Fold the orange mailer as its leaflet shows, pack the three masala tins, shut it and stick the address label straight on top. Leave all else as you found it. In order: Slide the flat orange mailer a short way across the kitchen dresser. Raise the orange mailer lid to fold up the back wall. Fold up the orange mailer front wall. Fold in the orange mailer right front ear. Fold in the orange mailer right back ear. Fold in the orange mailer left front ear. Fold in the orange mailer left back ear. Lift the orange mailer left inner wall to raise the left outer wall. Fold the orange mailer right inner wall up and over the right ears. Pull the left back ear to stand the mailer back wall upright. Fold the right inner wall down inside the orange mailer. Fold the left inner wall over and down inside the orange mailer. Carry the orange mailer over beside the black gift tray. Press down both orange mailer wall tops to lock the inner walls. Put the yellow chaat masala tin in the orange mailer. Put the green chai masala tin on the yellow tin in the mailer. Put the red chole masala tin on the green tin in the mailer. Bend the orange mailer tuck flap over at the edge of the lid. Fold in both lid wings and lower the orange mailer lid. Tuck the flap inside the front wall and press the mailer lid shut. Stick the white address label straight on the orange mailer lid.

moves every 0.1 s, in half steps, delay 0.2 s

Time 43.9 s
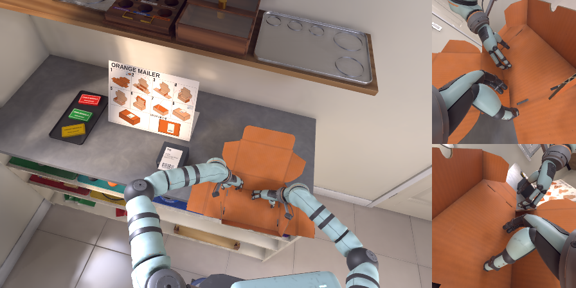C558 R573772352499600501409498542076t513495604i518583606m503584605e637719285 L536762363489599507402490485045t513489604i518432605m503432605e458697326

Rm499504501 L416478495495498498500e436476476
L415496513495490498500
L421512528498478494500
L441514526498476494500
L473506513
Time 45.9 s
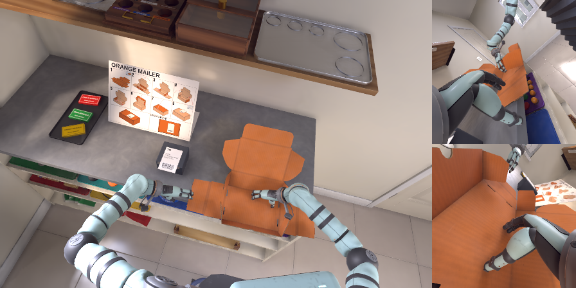C558 R573772352499600501409498542076t512495604i518583606m503584605e637719285 L484767349545589504411545494070t512502604i518420605m503420605e419714285

L489588494e566582497
Rt501501501 L524562497499500498500e557562496
Rm500504501 L550522490e539544484
L544472491e505516476
L524426497e476488479
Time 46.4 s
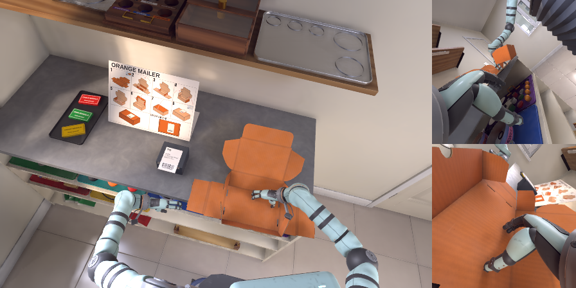C558 R573772352498600502409498542077t513494604i518583606m504583605e637719284 L476787344557582505418558494070t512502604i518420605m503420605e431736278

Rt500501500 L522410502e470476491
L532410511
L547420520499504498500
L560430525499508498500
L570436528501510502500m500498500
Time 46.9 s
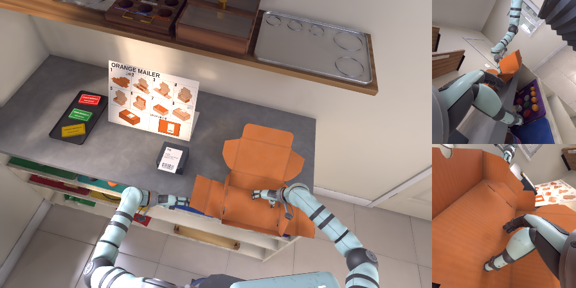C558 R573772352499600502409498542076t513495604i518583606m503584605e637719284 L486770344556582505418557494070t512502604i518420605m503420605e428734274

L574442524500510504500
L579446520500512506500
L583450514501514508500
L588460509501514508500
L594472507500514506500m500498500
